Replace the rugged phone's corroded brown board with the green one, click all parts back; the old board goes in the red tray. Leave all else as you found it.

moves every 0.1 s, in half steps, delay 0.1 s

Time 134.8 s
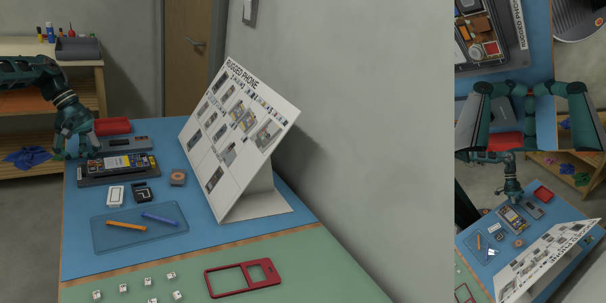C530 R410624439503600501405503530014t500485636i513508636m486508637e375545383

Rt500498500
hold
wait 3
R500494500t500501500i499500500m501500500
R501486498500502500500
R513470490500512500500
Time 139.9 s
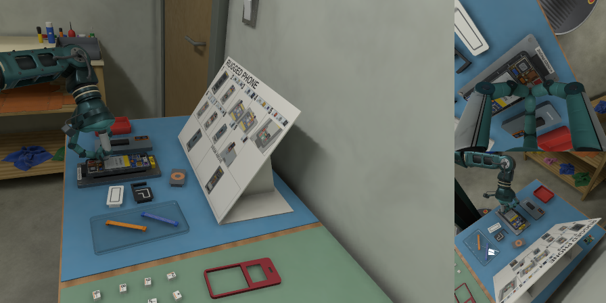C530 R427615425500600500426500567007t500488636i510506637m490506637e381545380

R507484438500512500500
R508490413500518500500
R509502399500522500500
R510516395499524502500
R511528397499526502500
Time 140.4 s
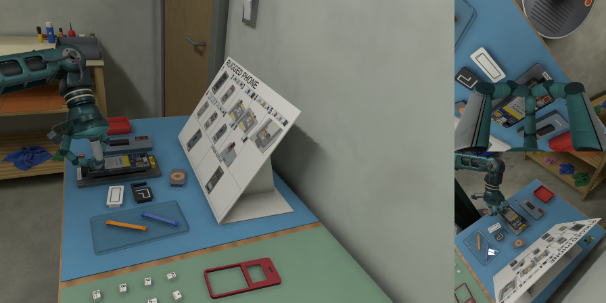C530 R429612406500600501436500577007t500488636i510506637m490506637e376548367

R510534402500526500500
R508532413498520499500
R508528428498516499500
R506526449498510499500
R503524470498508499500
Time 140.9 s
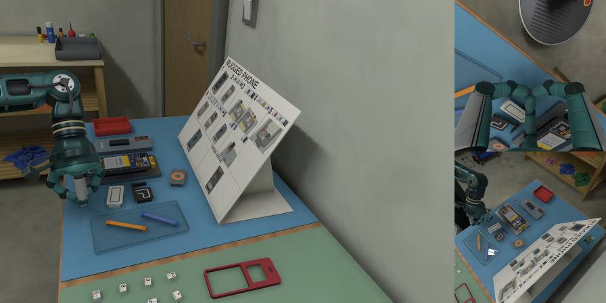C530 R432620383499600501452499588007t500488636i510506637m490506637e371549360

R501520486
R501514496
hold
R499502502
hold
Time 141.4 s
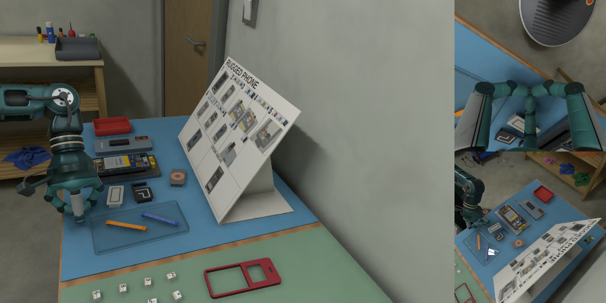C530 R432624381500600500454500589007t500488636i510506637m490505636e372549360

hold
Rt500502499i497498498m502499498
Rt500500501i499500500m501500500
Rt500499500i501501500m499500500
Rt500498500i502501500m498501500
Rt500497500i503502500m497502500
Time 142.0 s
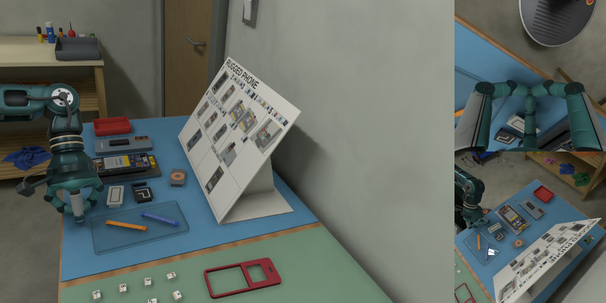C530 R432624381500600500454500589007t500488637i510506637m490506636e371549360

Rt500495500i504503500m495503500
hold
Rt500498500
hold
hold
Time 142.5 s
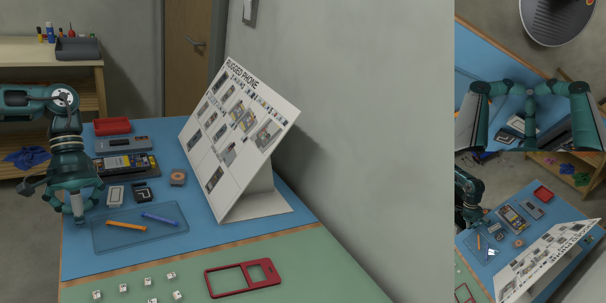C530 R432624381500600500454500589018t500483637i515509637m485509636e371549360

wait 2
R500494500t500496500i503502500m497502500
R500488503500498500500
R498478519500492500500t500497500
R496468538500486500500
R494464561500476500500
R492466580500468500500
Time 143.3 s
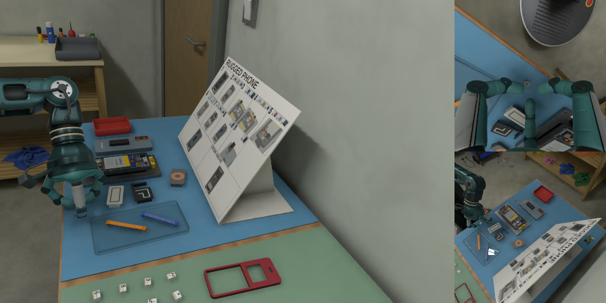C530 R431619386500600500448500585025t500479637i518510637m482510637e372549361

R491470591502462501500
R491474591502464501500
R490486583502468501500
R492498572500474500500
R495504556500482500500
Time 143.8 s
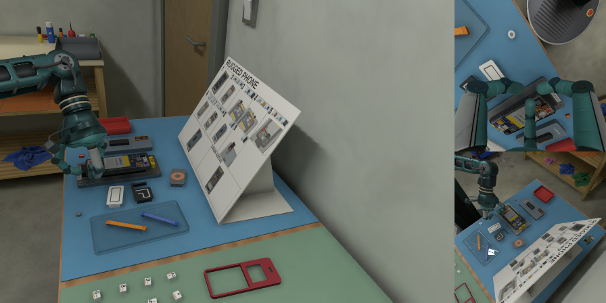C530 R429613407500600500425500566025t500479637i518510637m482510637e376548368

R497504540502490501500
R497504520
R500502507
hold
hold
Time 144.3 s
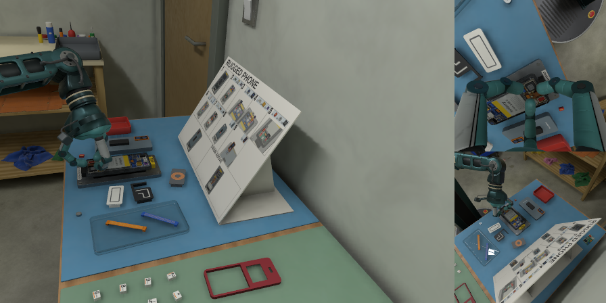C530 R428614415500600500421500561025t500479637i518510637m482510637e378547371

R500508500
R500516500
R500518500500498497500
R500514500
R500508500500500500500
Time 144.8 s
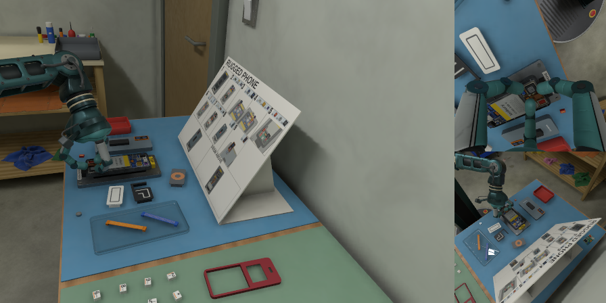C530 R428616415500600500420500561025t500479637i518510637m482510637e378547371

hold
hold
hold
Rt500506500i495497500m504497500
R498500499
Rt500506500m504497500
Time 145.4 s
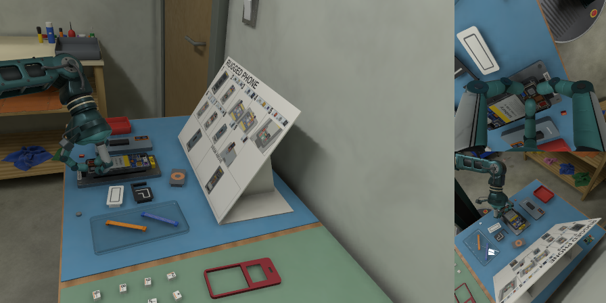C530 R428617415500600500420500561021t500482637i516509637m484510637e378547372

Rt500504500i495497500m505497500
Rt500500499i499499499m501499499
Rt500502498i496498497m504498497
Rt500503496i494497495m506497495
hold
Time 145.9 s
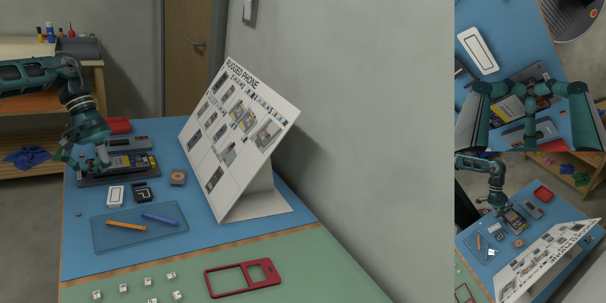C530 R428617415500600500420500561016t500484637i514508637m486508637e378547371

hold
hold
hold
R500498500
R500494500
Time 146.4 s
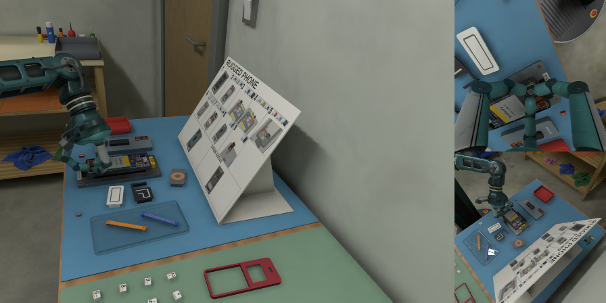C530 R428617415500600500420500561016t500484636i514508637m486508637e378547371

R500492500
R500488500
R500488500
R500490500
hold
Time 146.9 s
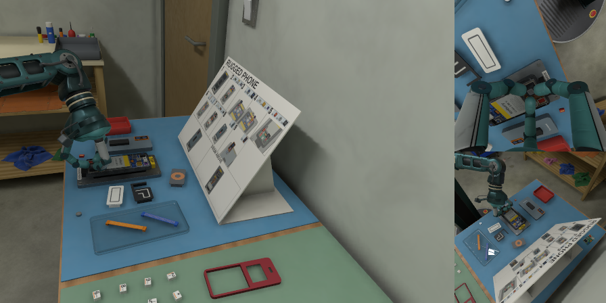C530 R428615415500600500420500561016t500484636i514508637m486508637e377547371

hold
hold
R504492485500502500500
R508486463500506500500
R514496435500514500500
R518516418500520500500
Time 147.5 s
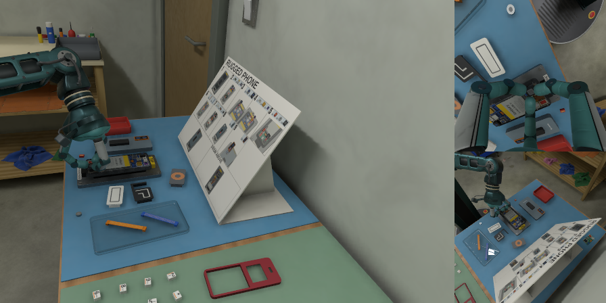C530 R430613408500600500423500564016t500484636i514508637m486508637e376548367

R518532418500520500500
R515540428500516500500
R509540452500512500500
R506534472501508498500
R501524488
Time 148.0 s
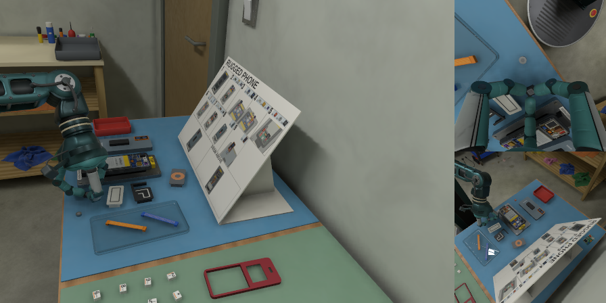C530 R433621393499600501432499573016t500484636i514508637m486508637e373548362

R501514496
R500506500
hold
hold
Rt500502499i496497498m504497497
Rt500501500i499499499m501499499
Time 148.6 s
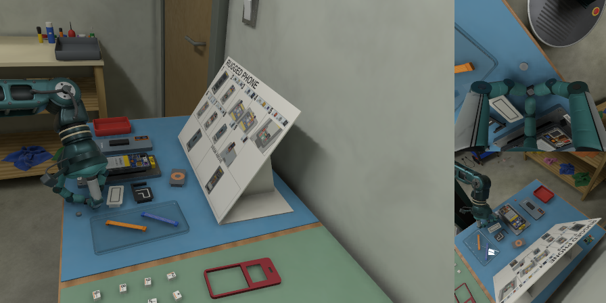C530 R433624392500600501433499574016t500484636i514508637m486508637e373548362

Rt500499500i501500500m499500500
Rt500498500i501501500m499501500
Rt500497500i502501500m498501500
Rt500496500i505503500m496502500
hold
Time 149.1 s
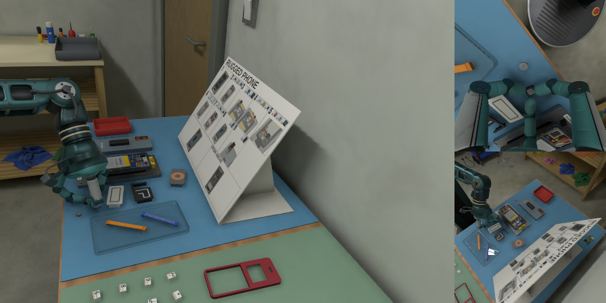C530 R433624392500600501433499574018t500482636i514508637m485509637e373548362

Ri503502500
hold
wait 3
R500496500t500501500i499500500m501500500
R499488502t500503499i497498498m504498498
R496474512500498500500t500503500i498499500m502499500
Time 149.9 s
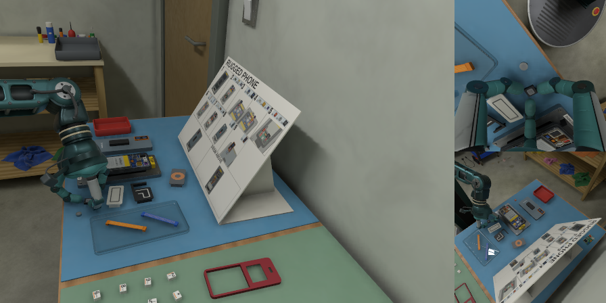C530 R433624392500600501433499574026t500479636i518511637m482511637e373548362

R493462525500494500500t500501500i499499499m501499499
R488456546499488502500t500502499i497498498m503498498
R483458562497486500500t500499500i499500500m501500500
R478470574498484499500t500501499i497499499m503498499
R479484577500484500500t500503499i496498499m504498499
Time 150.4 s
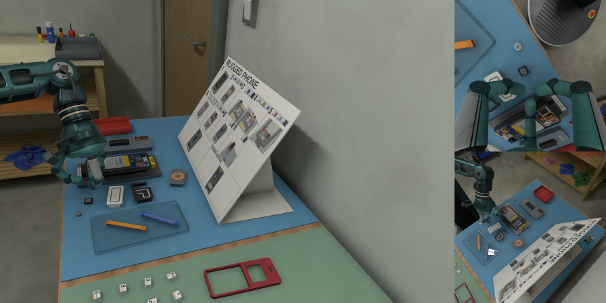C530 R430614402501600500427500568019t500482636i515509635m485509635e374548365

R480498568500486503500t500500501i500500501m500500501
R485502559502490501500t500502500i498499500m502499500
R489504544500494500500t500499502i502501502m497501502
R491504531t500499501
R495502516
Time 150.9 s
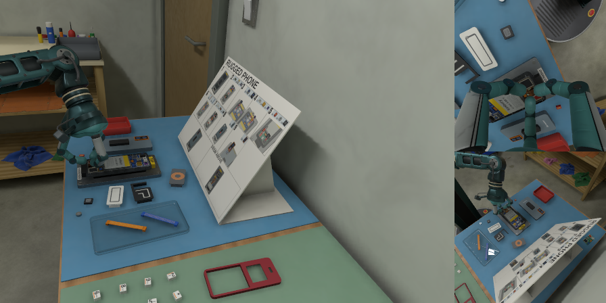C530 R426613416500600500421500561015t500484636i513508635m487507635e377547372

hold
hold
hold
R500510500502498501500
R500520500
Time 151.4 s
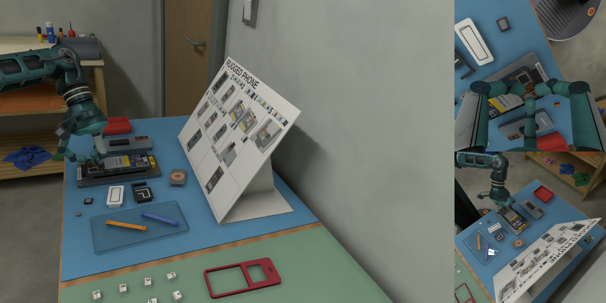C530 R425614418500600500421500561018t500482637i515508636m485509637e378547373

R500522500
R500514500
R500506500
R500502500
hold
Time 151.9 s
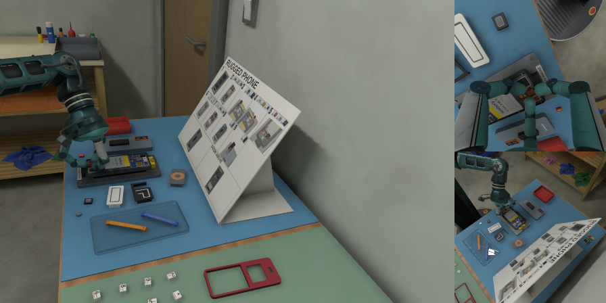C530 R425617418500600500420500560018t500482637i515508636m485509637e378547373

hold
Rt500503500i498499500m502499500
Rt500506500i496498500m504497500
hold
Rt500505500i496497500m505497500
Rt500502500i499500500m505497500
Rt500500499m501500499
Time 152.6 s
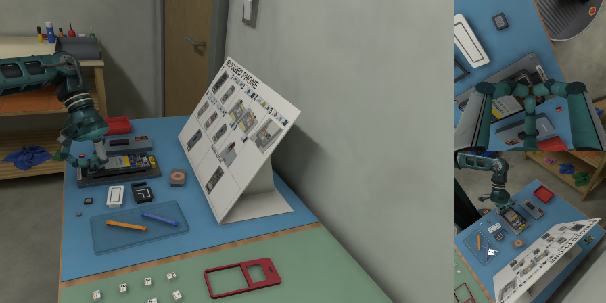C530 R425617419500600500420500560009t500488637i512507637m489506637e378547373

Rt500503497i495497496m505497496
hold
Rt500504498i494497497
Ri494496496
Rt500505498i493496496m506497496
Rt500505497i493496495m507496495
Ri492495495
Rt500506496i491495494m508495494
Ri490494493m509495493
Rt500507496
Rt500508495i489493492m510494492
Rm511494492
Ri488493491m511493491
Rt500509494i487492490m512493490
hold
Rt500510493i486492489m513492489
Ri485491488m514492488
hold
Rt500511492i484490487m515491487
R500500500
R500498500t500512491i483490485m516491485
Rt500513491i482489485m517490485
R500496500t500511492i485491487m515492487
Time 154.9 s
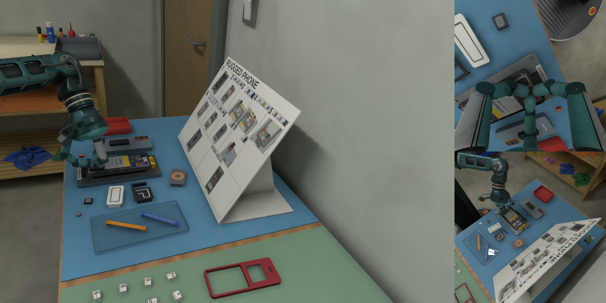C530 R425617419500600500420500560008t500488637i511507637m490506637e378547373

R500494500
R500494500i484490486m516491486
R500492500t500513490i482489484m517490484
R500492500t500514489i480488482m519489482
R500490500t500515488i480488481m520489481
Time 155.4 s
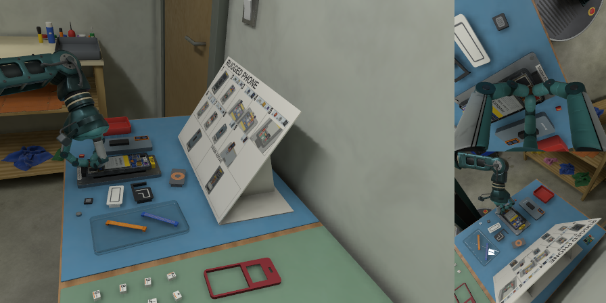C530 R425617419500600500420500560008t500488637i511507637m490506637e378547373

R500488500
R500488500i480488481m520489480
R498490499t500514489i481489483m518490482
R498490499t500511491i485491487m515492486
Ri485491487
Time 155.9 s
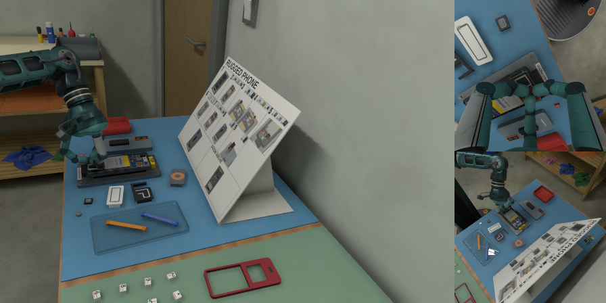C530 R425614419500600501420500560008t500488637i511507637m490506637e378547373

Ri485491487
Rt500511492i485491487
hold
R500498503t500510492i486491488m514492487
R499494522500496500500t500509493i487492489m513493489
R495488546500490500500t500508494i488493491m512493490
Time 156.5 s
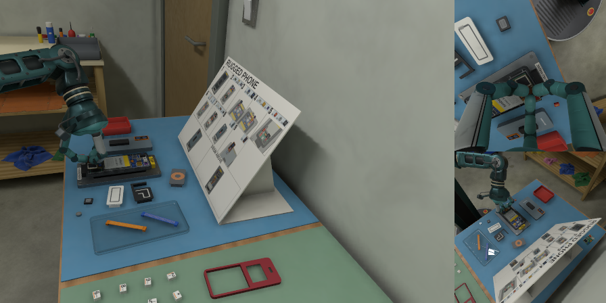C530 R425613419500600500420500560008t500488637i511507637m490506637e378547374

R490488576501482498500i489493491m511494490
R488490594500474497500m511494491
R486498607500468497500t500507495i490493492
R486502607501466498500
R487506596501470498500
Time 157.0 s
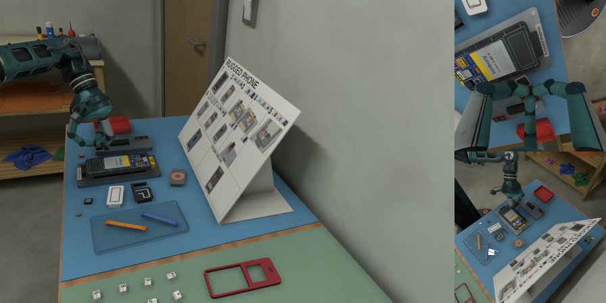C530 R423611438501600500411501545008t500488637i511507637m490506637e381543386

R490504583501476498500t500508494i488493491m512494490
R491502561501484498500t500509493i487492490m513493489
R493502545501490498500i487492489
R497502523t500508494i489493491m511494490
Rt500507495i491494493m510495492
